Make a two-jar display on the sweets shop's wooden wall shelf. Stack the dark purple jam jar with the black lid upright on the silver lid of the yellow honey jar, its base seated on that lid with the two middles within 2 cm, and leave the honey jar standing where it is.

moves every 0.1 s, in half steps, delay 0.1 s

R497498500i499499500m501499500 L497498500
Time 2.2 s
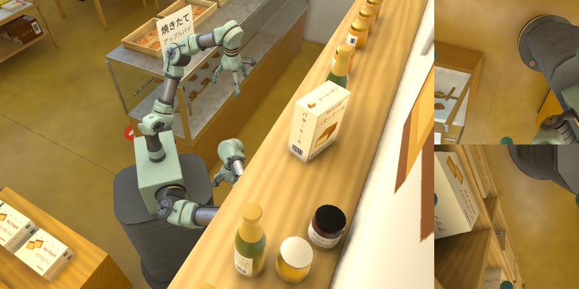C548 R502773433500600500475500597142t500418647i571541647m429541647e512714364 L506713530500600500525500403142t500582647i571459647m429459647e447687549

Ri496498501m504498501
Ri484491505m516491505
Ri484491505m516491505
Ri484491504m516491504
Ri484491502m516491502
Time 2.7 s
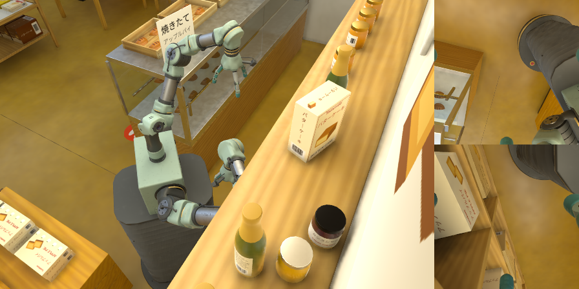C548 R502773433500600500475500597125t500418647i556533651m444533651e512714364 L506713530500600500525500403142t500582647i571459647m429459647e447687549

Ri484491501m516491501
Ri484491500m516491500
Ri484491499m516491499
Ri488493498m512493498
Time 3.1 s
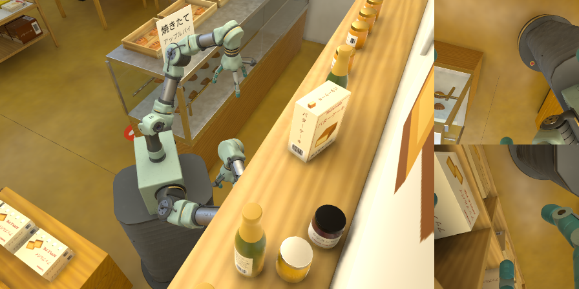C548 R502773433500600500475500597097t500418647i538522652m462522652e512714364 L506713530500600500525500403142t500582647i571459647m429459647e447687549

Ri491495498m509495498
Ri494496497m506496497
Ri495497497m505497497
Ri495497497m505497497
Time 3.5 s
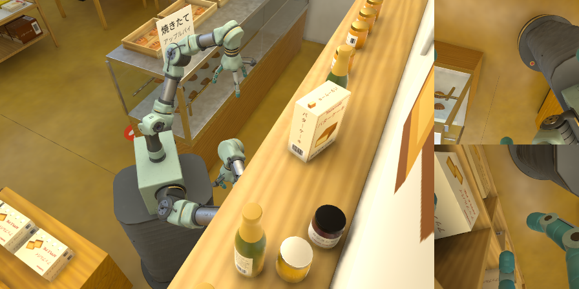C548 R502773433500600500475500597079t500418647i526515650m474515650e512714364 L506713530500600500525500403142t500582647i571459647m429459647e447687549

Ri496498498m504498498
hold
hold
R496496499
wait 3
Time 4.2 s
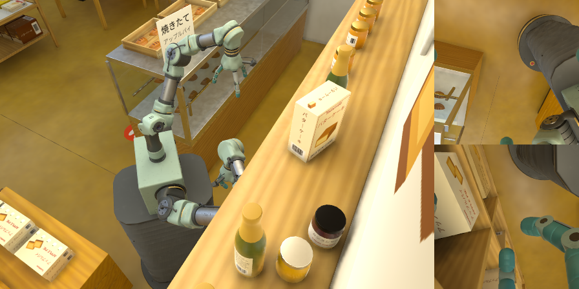C548 R502773433500600500475500597072t500418647i521513647m479513647e512713364 L506713530500600500525500403142t500582647i571459647m429459647e447687549

R497498503499498499500
R499500518493492499500
R499502540486484495500
R499506567476474494500
R497508587468466490500
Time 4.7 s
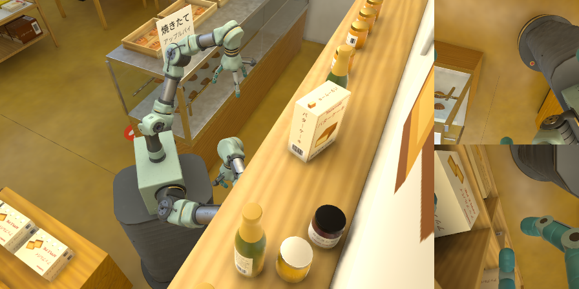C548 R502773436501600496470504595072t500418647i521513647m479513647e514710373 L506713529500600500525500403142t500582647i571459647m429459647e447687549

R494506608465458487500
R490502624464450483500
R485492638468442479500
R483478647473434473500
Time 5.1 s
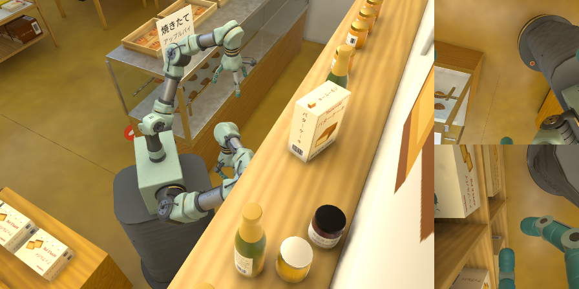C548 R502774453511597478450524583072t500418647i521513647m479513647e515704403 L507713530500600500525500403142t500582647i571459647m429459647e447687549

R483454647486432471500e453480665
R483430638496432469500
R482404621511434470500
R479384603520436469500
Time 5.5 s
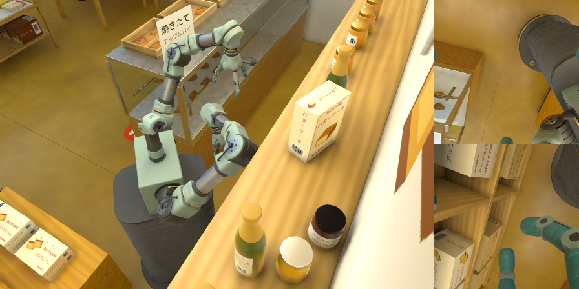C548 R500767476533592478429540558072t500418647i521513647m479513647e506699426 L506713530500600500525500403142t500582647i571459647m429459647e447687549

R477366582530442470500
R476354565537446471500e481476483
R474348549541452473500e491482468
R475344539544454472500e500488465
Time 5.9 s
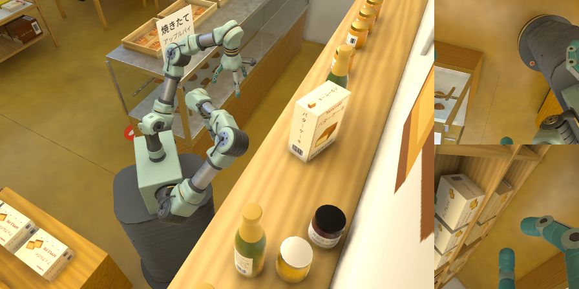C548 R498747490551586505420544541072t500418647i521513647m479513647e501695425 L506713530500600500525500403142t500582647i571459647m429459647e447687549

R476342529545458474500e501490463
R474340522545460474500e506494467
R474338517547464475500e508500470
R472338510547466475500e512504478
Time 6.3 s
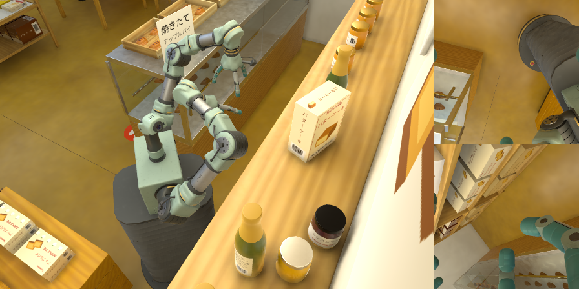C548 R494722497557573537418547533072t500418647i521513647m479513647e501693420 L506713530500600500525500403142t500582647i571459647m429459647e447687549

R472338504548468476500
R473338497551468476500
R474340490553470478500e520516493
R474342484554472479500e523520502
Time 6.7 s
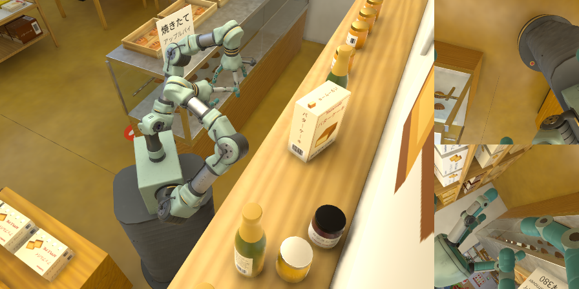C548 R490696499556553564419549530072t500418647i521513647m479513647e503693417 L506713530500600500525500403142t500582647i571459647m429459647e447687549

R475350477553474480500e524522509
R476360476553476483500e523522513
R480382474547482486500e522522515
R486408477539486490500
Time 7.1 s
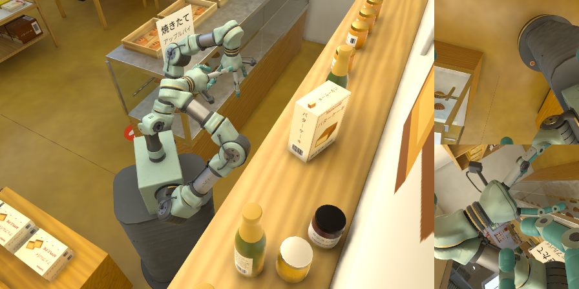C548 R486672496550527583419549533072t500418647i521513647m479513647e505696418 L506713530500600500525500403142t500582647i571459647m429459647e447687549

R491442483525492493500
R494468489514494496500
hold
hold
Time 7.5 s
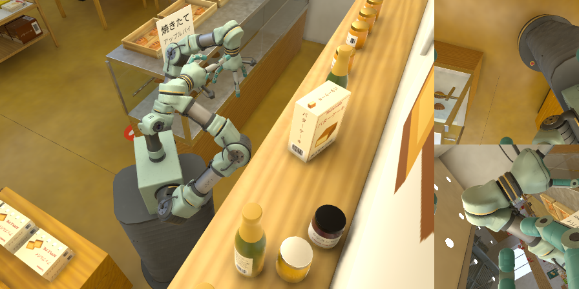C548 R485662494546513588419547535072t500418647i521513647m479513647e507697419 L506713530500600500525500403142t500582647i571459647m429459647e447687549

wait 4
R497500497
hold
hold
hold
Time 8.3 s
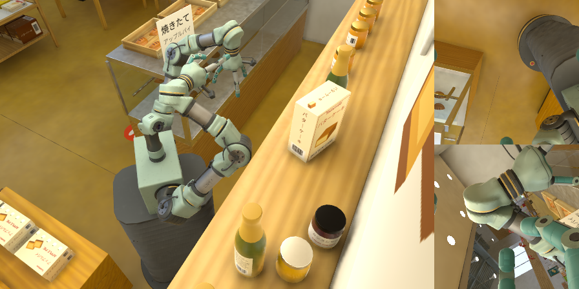C548 R485662494546513588419547535072t500418647i521513647m479513647e507697419 L506713530500600500525500403142t500582647i571459647m429459647e447687549

R495476485511496497500
R493450472522490493500
R491418454538482491500
R489396438552478490500e529538521
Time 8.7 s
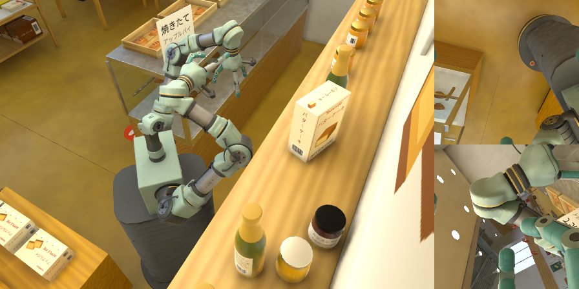C548 R484656492542503591419545536072t500418647i521513647m479513647e508699419 L506713530500600500525500403142t500582647i571459647m429459647e447687549

R492382423563474490500e531544531
R493374410572474492500e530548541
R498372398576474494500
R500376390580474495500
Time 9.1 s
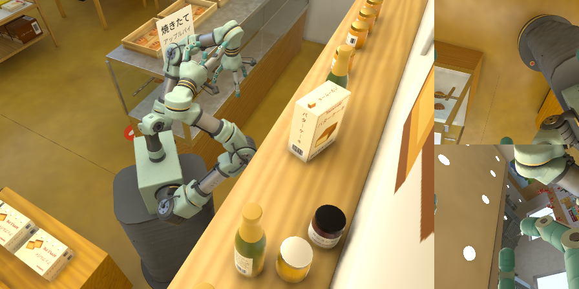C548 R483637479529470591415536539072t500418647i521513647m479513647e512705424 L506713530500600500525500403142t500582647i571459647m429459647e447687549

R507382379583476495500
R514392372582478496500e521548546
R519402363582480496500e516546545
R521412357579482496500e512540543
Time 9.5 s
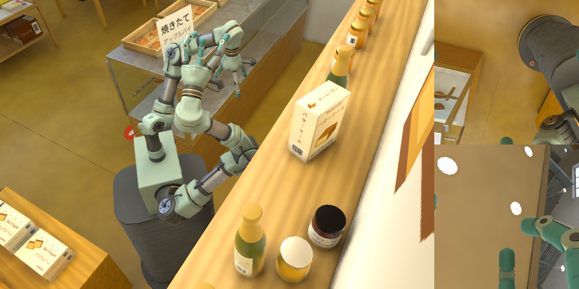C548 R484618460517434573411520540072t500418647i521513647m479513647e515711429 L506713530500600500525500403142t500582647i571459647m429459647e447687549

R526422353579484496500e509536538 L497498497
R528428350579486496500e504528534
R531438347576488496500e501522531
R532444346575490498500e506516511
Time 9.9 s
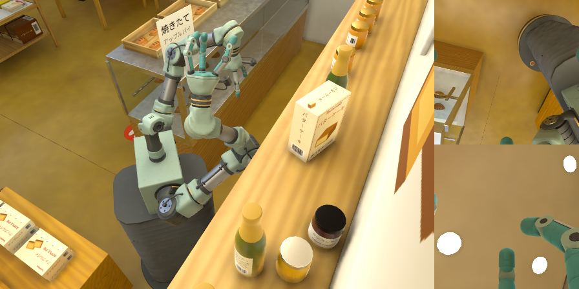C548 R489606436511409541408506538072t500418647i521513647m479513647e516715434 L506713530500600500525500403142t500582647i571459647m429459647e447687549

R535452343572490498500e503510506
R536456341572492498500e496500507
R536464338569492498500
R538468340569494498500
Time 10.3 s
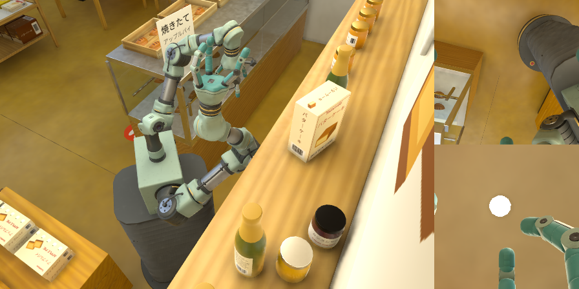C548 R495598411509401505406493533072t500418647i521513647m479513647e516715435 L506713530500600500525500403142t500582647i571459647m429459647e447687549

R538476340568494497500
R539482341566496495500
R542490341565498494500
R545496341565498494500
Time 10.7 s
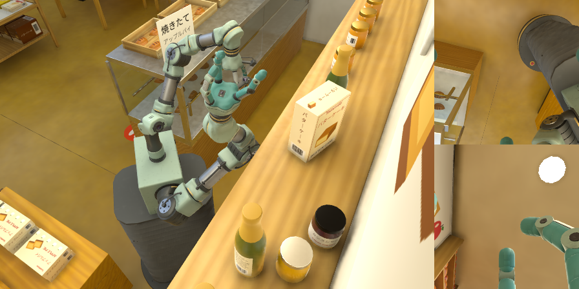C548 R502595385508405470405484526072t500418647i521513647m479513647e512710436 L506713530500600500525500403142t500582647i571459647m429459647e447687549

R549504342565498494500
R552510345565496491500
R558522350566492490500
R567534358569488490500
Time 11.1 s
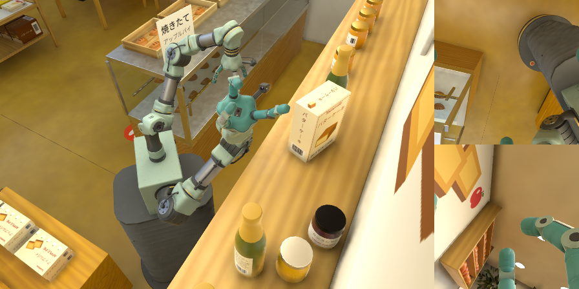C548 R511597359505420440404480519072t500418647i521513647m479513647e504701435 L506713530500600500525500403142t500582647i571459647m429459647e447687549

R575552370575482489500e422422467
R580566389582474488500
R577584413590468490500
R568598440597460494500
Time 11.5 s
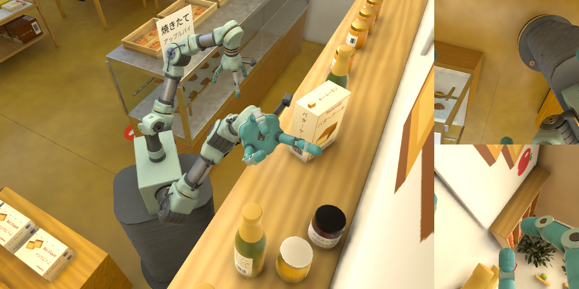C548 R523608340508450414402482501072t500418647i521513647m479513647e492689429 L506713530500600500525500403142t500582647i571459647m429459647e447687549

R554608473598456500500
R541612502596452504500
R530610527591450507500
R520606540582452507500
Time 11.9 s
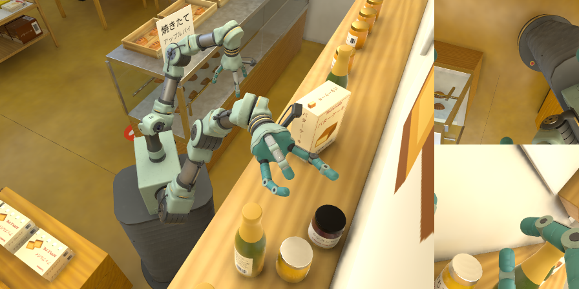C548 R532627337530498405405489470072t500418647i521513647m479513647e479680422 L506713530500600500525500403142t500582647i571459647m429459647e447687549

R513590542567460507500
R506572535551468506500
R503546524531480504500
hold
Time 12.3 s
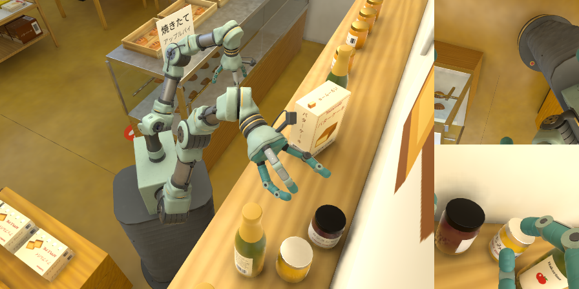C548 R534640343547528416413499451072t500418647i521513647m479513647e471677420 L506713530500600500525500403142t500582647i571459647m429459647e447687549

hold
R496502499503500500500
hold
hold
R505514486
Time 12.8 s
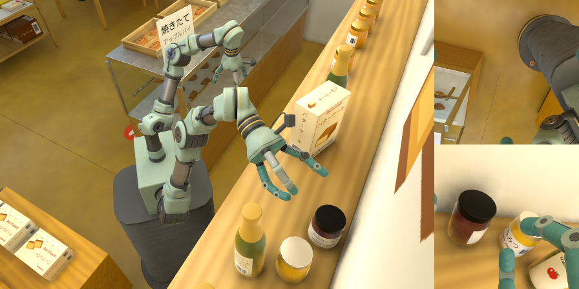C548 R534642344548531418414500449072t500418647i521513647m479513647e471677420 L506713530500600500525500403142t500582647i571459647m429459647e447687549

R517532472
R529554459
R539566451
R540572447501500499500
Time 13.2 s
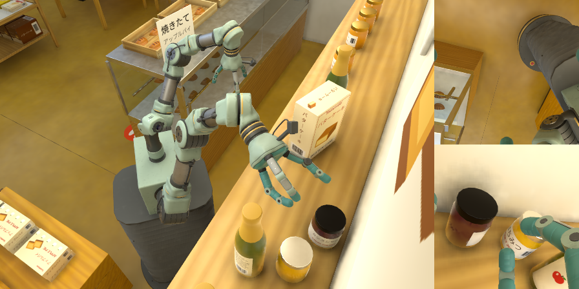C548 R537647340548531418414500450072t500418647i521513647m479513647e472678422 L506713530500600500525500403142t500582647i571459647m429459647e447687549

R540574447
R533564452
R526552459
R518536471500500500500
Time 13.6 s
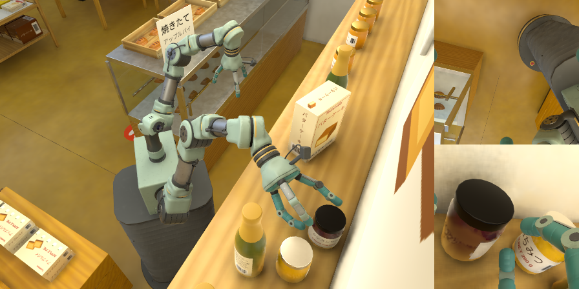C548 R543657333548531418414501449072t500418647i521513647m479513647e475679422 L506713530500600500525500403142t500582647i571459647m429459647e447687549

R512524481
R507512490
hold
hold
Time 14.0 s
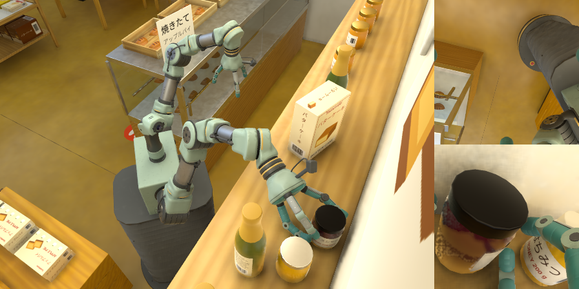C548 R546662329548531418414500450072t500418647i521513647m479513647e477679422 L506713530500600500525500403142t500582647i571459647m429459647e447687549

hold
Rt500504500i494496499m506496499
Rt500514503
Rt500515503i495497500m505497500
Rt500515502
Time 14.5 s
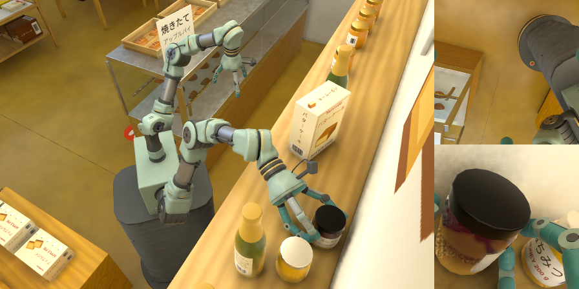C548 R547662329548531418414500449062t500424648i517510646m483510646e477679422 L506713530500600500525500403142t500582647i571459647m429459647e447687549

R496498499t500516501i497498500m502499500
Rt500519501i496496499m503496499
Rt500523501i494492498m504493498
Rt500526500i493488495m504488496
